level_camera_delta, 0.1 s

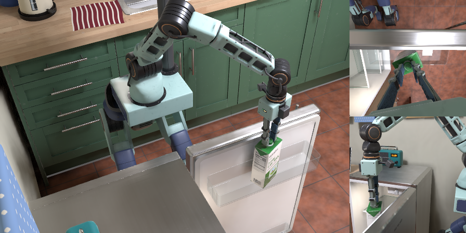R 289 1114 1082, 0 100 -1, 78 0 63, 26. Camera 1987, -2 68 73, 100 4 0

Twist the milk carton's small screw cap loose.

R500498500500541500489
